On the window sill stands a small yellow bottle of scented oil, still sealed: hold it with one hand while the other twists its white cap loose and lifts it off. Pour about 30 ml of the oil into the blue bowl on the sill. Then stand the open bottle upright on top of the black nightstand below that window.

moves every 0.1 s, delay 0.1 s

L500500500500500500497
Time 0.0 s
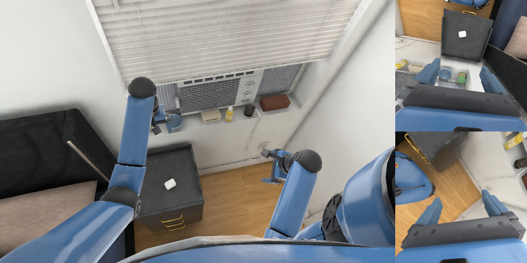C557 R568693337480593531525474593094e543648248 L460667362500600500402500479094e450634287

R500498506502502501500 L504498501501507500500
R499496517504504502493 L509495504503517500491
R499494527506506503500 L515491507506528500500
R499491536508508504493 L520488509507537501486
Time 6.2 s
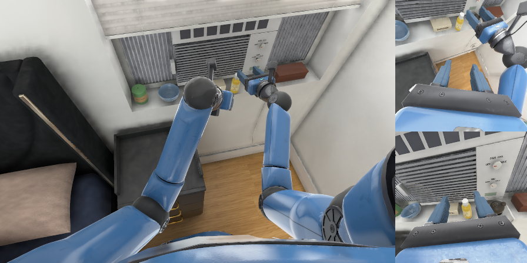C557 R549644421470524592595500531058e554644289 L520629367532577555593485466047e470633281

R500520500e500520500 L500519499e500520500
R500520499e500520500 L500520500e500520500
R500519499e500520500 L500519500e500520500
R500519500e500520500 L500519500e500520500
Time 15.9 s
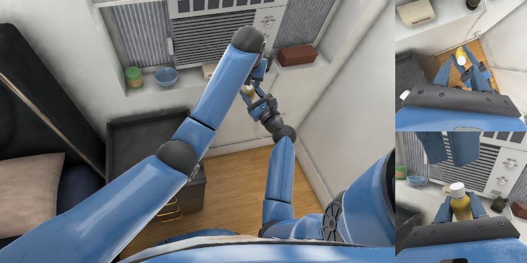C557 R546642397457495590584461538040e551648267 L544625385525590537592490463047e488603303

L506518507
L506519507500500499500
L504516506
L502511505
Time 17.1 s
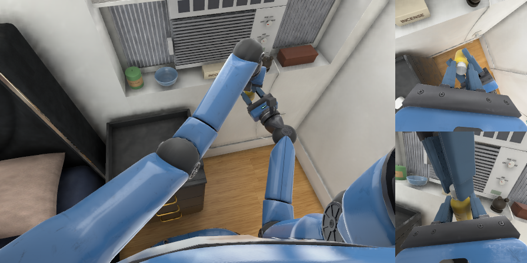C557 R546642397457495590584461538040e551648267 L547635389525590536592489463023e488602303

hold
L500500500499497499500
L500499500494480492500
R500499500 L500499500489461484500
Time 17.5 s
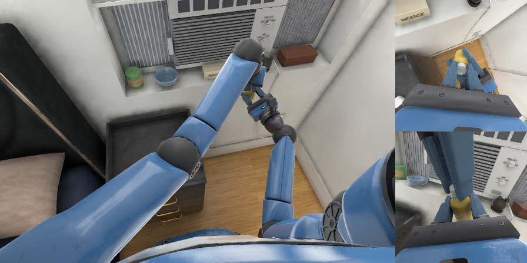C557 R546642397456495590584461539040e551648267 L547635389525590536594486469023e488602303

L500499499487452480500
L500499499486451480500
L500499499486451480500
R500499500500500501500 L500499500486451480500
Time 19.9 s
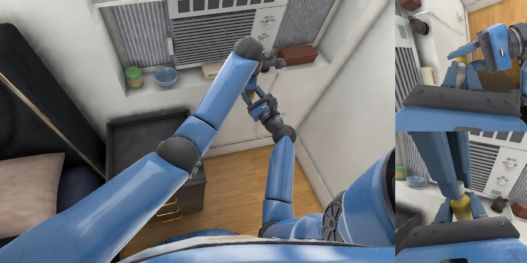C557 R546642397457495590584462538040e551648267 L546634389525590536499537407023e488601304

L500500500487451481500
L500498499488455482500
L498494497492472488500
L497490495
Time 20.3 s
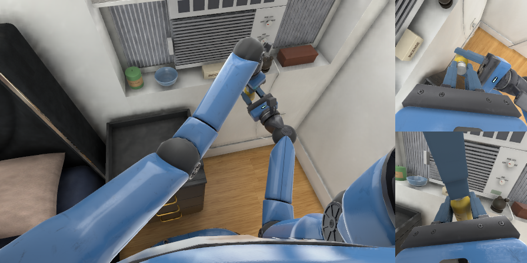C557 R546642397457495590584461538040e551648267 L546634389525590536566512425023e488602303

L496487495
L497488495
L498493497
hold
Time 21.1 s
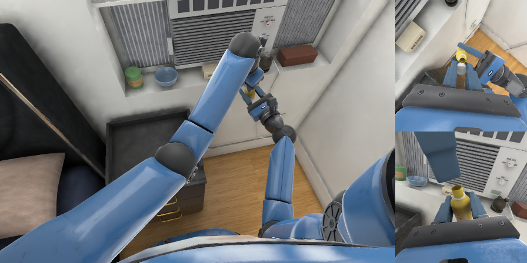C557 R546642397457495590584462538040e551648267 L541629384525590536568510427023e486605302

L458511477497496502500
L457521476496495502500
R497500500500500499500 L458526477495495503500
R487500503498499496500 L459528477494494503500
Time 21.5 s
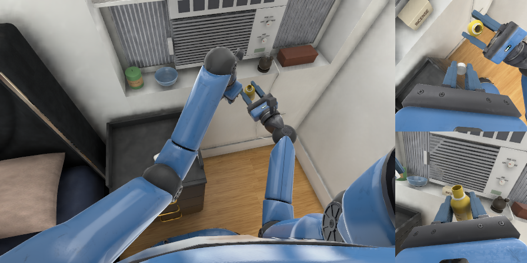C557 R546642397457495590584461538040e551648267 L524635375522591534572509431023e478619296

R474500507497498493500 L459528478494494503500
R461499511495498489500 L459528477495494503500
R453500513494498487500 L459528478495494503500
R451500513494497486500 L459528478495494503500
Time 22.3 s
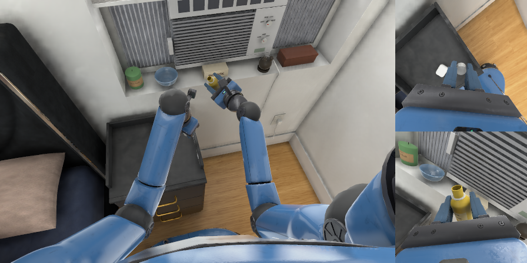C557 R510642408454524585564443551040e547647279 L488660355509597522583505445023e459638277

R452500513493497485500 L461528477494492502500
R455501516494497486500 L461528477494491502500
R459501521494497486500 L461528478494491501500
R469502528493497486500 L461528478494491501500
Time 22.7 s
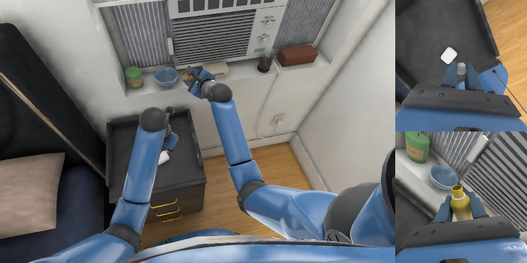C557 R489643415457542580548436559040e539642293 L470673345504599514589503455023e451644266

R479503534494498487500 L461528477494491502500
R488503531495498489500 L461528477494491502500
R494502524497498492500 L463529478494491501500
R498500513499499496500 L469530481495492501500
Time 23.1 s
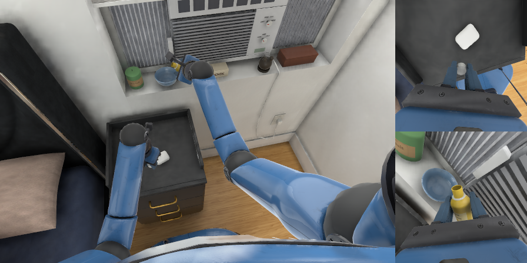C557 R481644428464556574534434567040e530631310 L453685335501600505595500468023e446647256

L476532485496494501500
R501499500 L486529492
L496524497499499501500
L500516500
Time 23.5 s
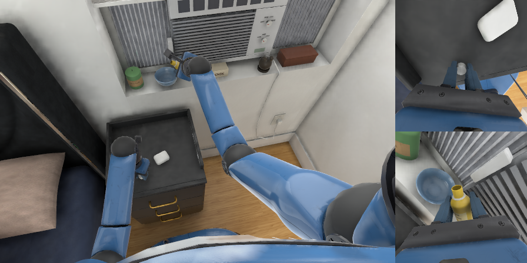C557 R480644430465557574532433567040e529628314 L444699330500600500597500475023e444648251

L501509500
hold
L500503500
hold
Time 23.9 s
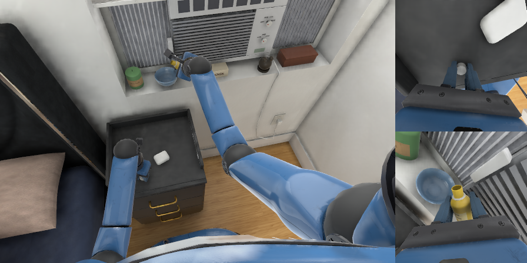C557 R480644431465557574532433567040e529628314 L444702331500600500597500475023e444648251

hold
hold
hold
hold
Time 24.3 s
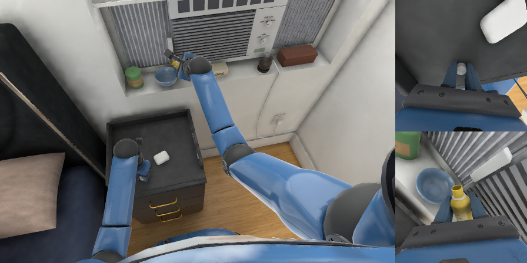C557 R480644431465557574533433567040e529628314 L444702331500600500597500475023e444648251

R499500501
hold
hold
hold
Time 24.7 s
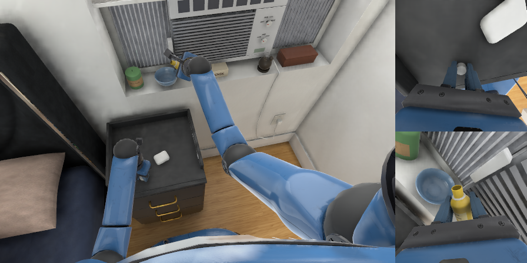C557 R480644431465557574533433567040e529628314 L444702331500600500597500475023e444648251

hold
hold
hold
hold
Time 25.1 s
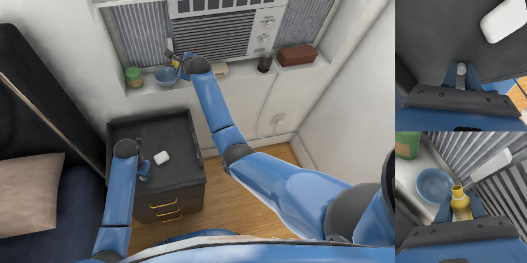C557 R480644431465557574533433567040e529628314 L444702331500600500597500475023e444648251

R500503500501500493500 L500501500500500500523
R501506501503500487500 L500500500
R501504501503500484500
R503501500503500483500
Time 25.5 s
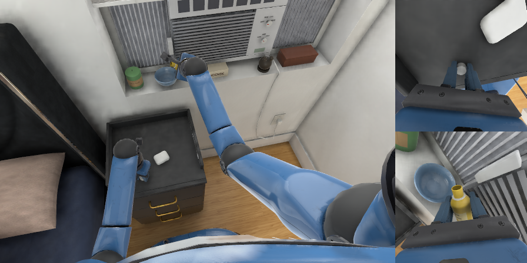C557 R481646431472559576524428565040e527628314 L444702330500600500597500476029e444648251

R503499500504500483500
R503499500504500485500
R502498500503500487500
R502498500502501489500 L501498500
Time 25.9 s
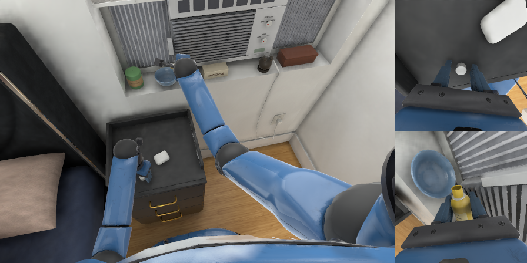C557 R482646431486560579505421561040e524626314 L444702330500600500597500476046e444648251

R501498500502501492500 L500491500
R500499500502500494500 L499482499501500500500
R501499500501500495500 L497475497506499500500
R501499499500500496500 L495473494511499500500
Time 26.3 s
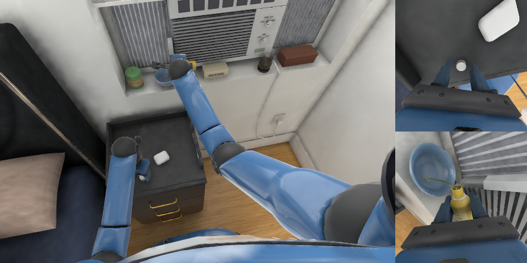C557 R482645431494559580496419559040e522626314 L444696330500600502597500476046e444648250

L493475491514498501500
R500499499501500498500 L492477491516497501500
L491478491517497500500
R500500500500500499500 L492479491516497500500
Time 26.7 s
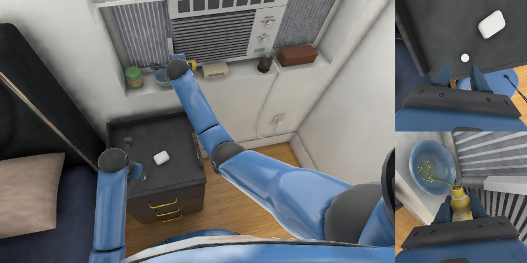C557 R482645431497559581493419559040e521625314 L441685327499597524598506480046e444649238

L493482492514498501500
L494486494511498501500
L497492496
hold
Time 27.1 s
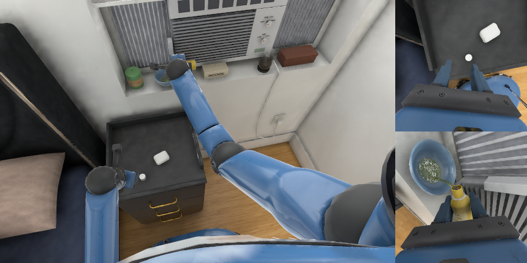C557 R482645431497559581492419559040e521625314 L438678324497591542598510485046e445648223

L500500501500500500500
hold
hold
hold
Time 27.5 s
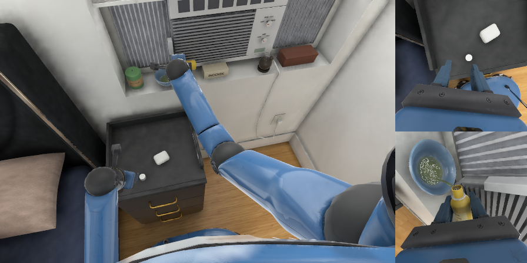C557 R482645431497559581492419559040e521625314 L438678323497591542598510485046e445648223

R501499499
hold
R500500499
R500500499
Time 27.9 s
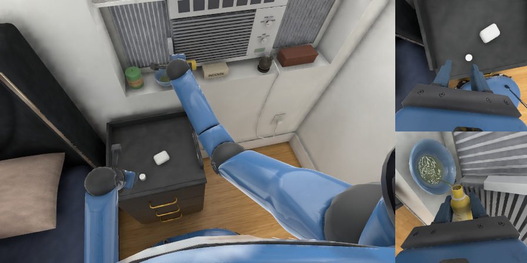C557 R483645431497559581492419559040e521625314 L438678324497591542598510485046e445648223

hold
hold
hold
hold
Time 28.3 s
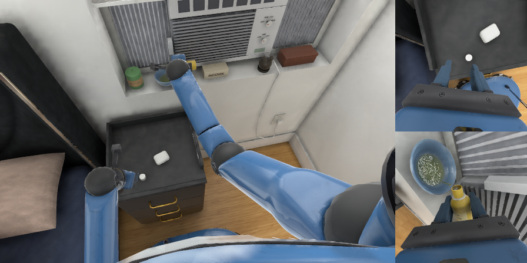C557 R483645431497559581492419559040e521626314 L438678324497591542598510485046e445648223

hold
hold
hold
hold
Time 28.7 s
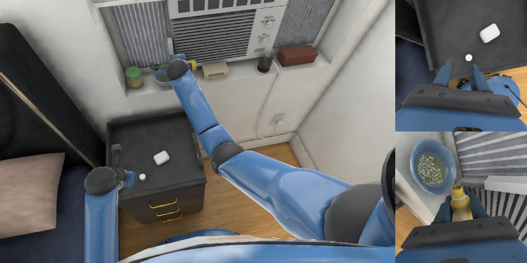C557 R483645431497559581492419559040e521626314 L438678324497591542598510485046e445648223

hold
hold
hold
hold
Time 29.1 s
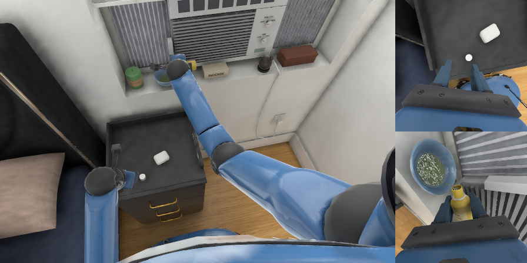C557 R483645431497559581492419559040e521625314 L438678324497591542598510485046e445648223

R500499500499500505500
R499500499498500510500
R499501499497500513500
R498501500497500516500
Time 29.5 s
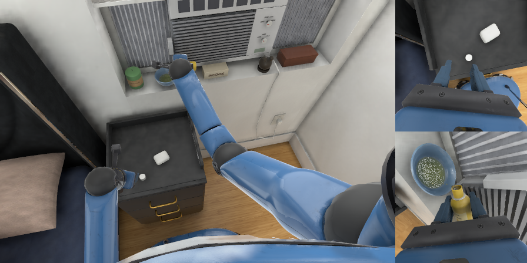C557 R482646431491560579500420560040e522626314 L438678324497591542598510485046e445648223

R497500500497500518500
R497500499496500517500
R496499498496499517500
R496497499497500517500
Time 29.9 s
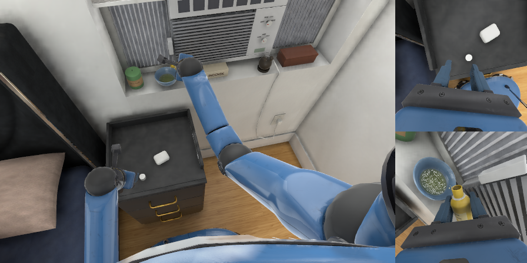C557 R481646430475560576520427565040e526627314 L438678324497591542598510485046e445648223

R497497499497500513500
R498498499498500508500
hold
R499499500500500501500
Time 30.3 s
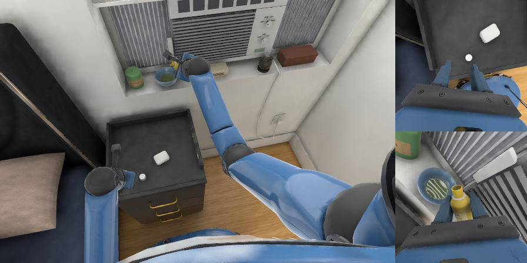C557 R480645430465558574533433567040e528628314 L438678324497591542598510485046e445648223

hold
hold
hold
hold
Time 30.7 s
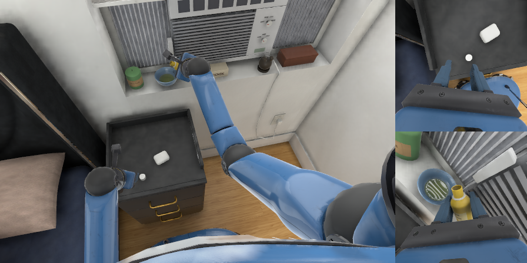C557 R480645430465558574533434567040e528628314 L438678324497591542598510485046e445648223

R502499489499499504500
R503498478497498509500
R504498468496497514500
R505498461495497517500
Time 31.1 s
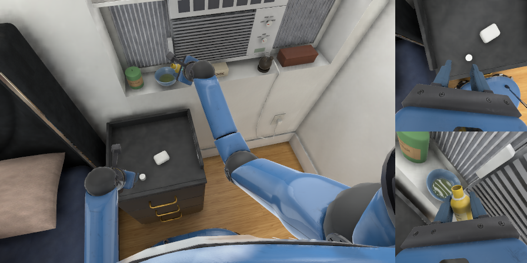C557 R480644424458556572537439570040e531631310 L438678324497591542598510485046e445648223

R503502455494497517500
R499506451495497517500
R495511449495497516500
R492515449495497515500
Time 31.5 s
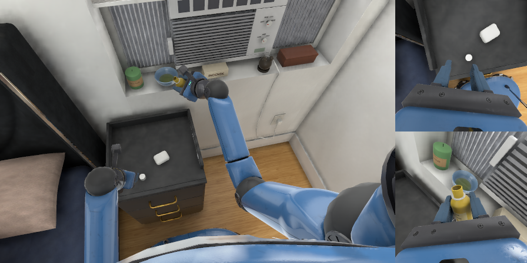C557 R481646403442548565548455576040e538641295 L438678324497591542598510485046e445648223

R490517449496497513500
R490519449496498512500
R489519449496498513500
R489518450496497513500
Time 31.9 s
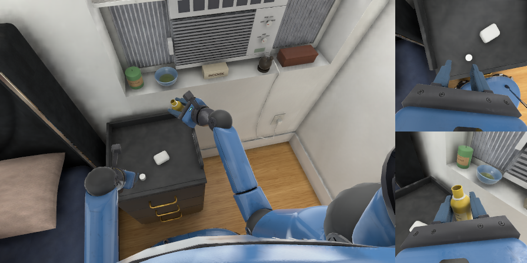C557 R476654381431540560553471580040e544647275 L438678324497591542598510485046e445648223

R489518450497497512500
R490519450497498512500
R490518450496498512500
R490518450496497512500
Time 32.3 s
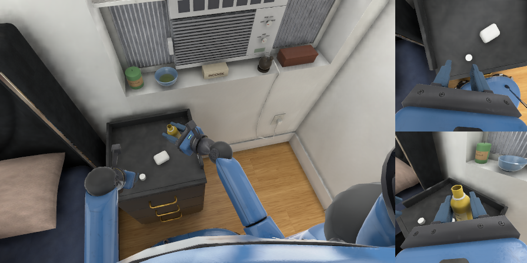C557 R472662359423529556554485583040e551649256 L438678324497591542598510485046e445648223

R489521453497497512500
R490525459497498511500
R493532474497499507500
R495538490
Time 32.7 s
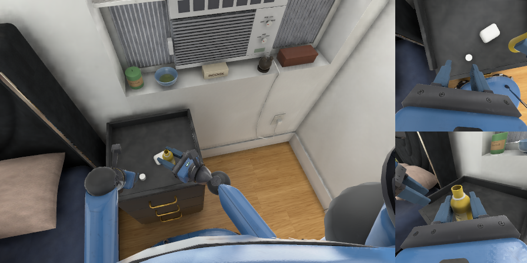C557 R467673340417518553553498585040e560647244 L438678324497591542598510485046e445648223

R496535499
R497528501
R498519501
R499510500
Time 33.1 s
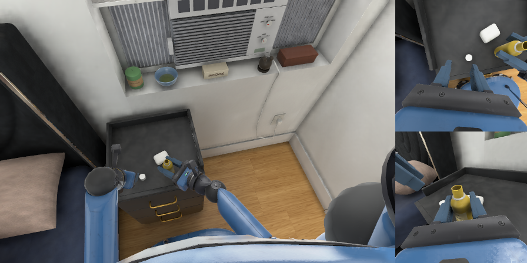C557 R466687339417518552553500585040e559647247 L438678324497591542598510485046e445648223

R500504499
hold
L500500500
hold
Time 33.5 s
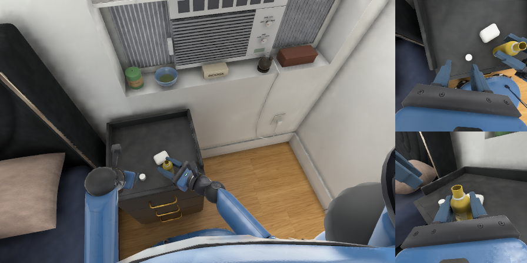C557 R466688339417517552553500585040e558648248 L438678324497591542598510485046e445648223

R500504499500499499518
hold
hold
hold
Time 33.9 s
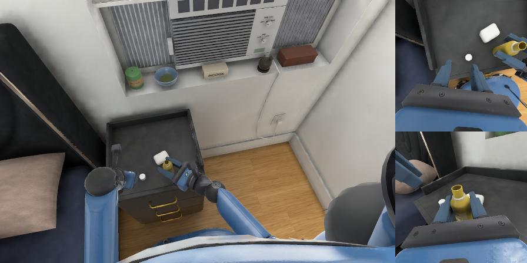C557 R466688339416517552553499585041e558648248 L438678324497591542598510485046e445648223

R500500500500500500500
R500499500
R501499499
R508497495
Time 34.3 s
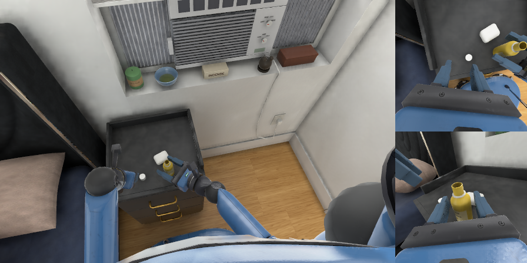C557 R466689339416518552553499585058e558648248 L438678324497591542598510485046e445648223

R516494490
R523490486
R527485483
R526476484
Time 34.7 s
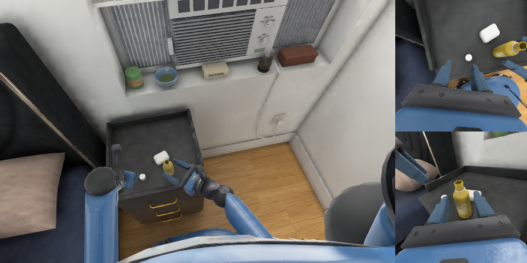C557 R474685334416518552553499585058e561646241 L438678323497591542598510485046e445648223

R521468488
R515468492
R509474494
R504485497
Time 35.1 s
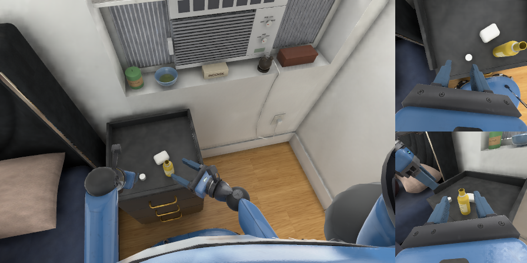C557 R482673329416518552553499585058e564642229 L438678324497591542598510485046e445648223

hold
hold
hold
hold
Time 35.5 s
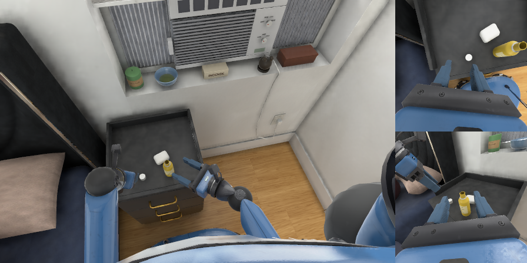C557 R483670328416518552553499585058e564641227 L438678323497591542598510485046e445648223

hold
hold
hold
hold
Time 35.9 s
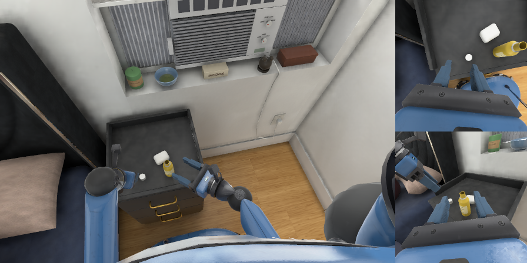C557 R483670328416518552553499585058e564641227 L438678323497591542598510485046e445648223

hold
hold
hold
hold
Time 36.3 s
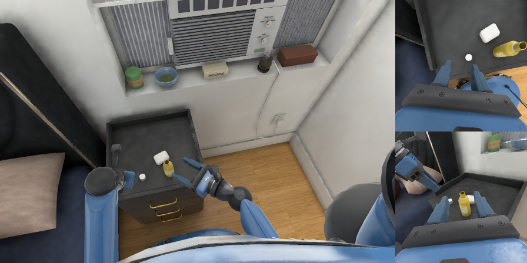C557 R483670328416517552553499585058e564641227 L438678323497591542598510485046e445648223

hold
hold
hold
hold
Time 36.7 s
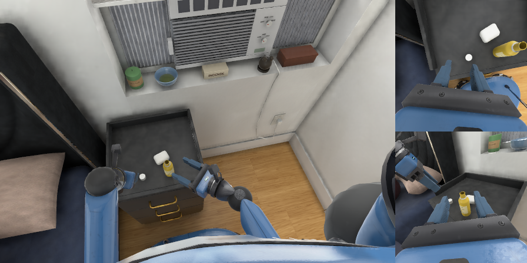C557 R483670328416517552553499585058e564641227 L438678323497591542598510485046e445648223

hold
hold
hold
hold
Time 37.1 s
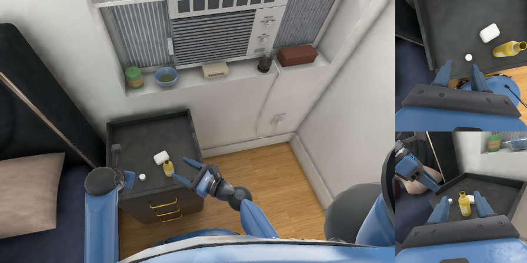C557 R483670328416517552553499585058e564641227 L438678323497591542598510485046e445648223

done
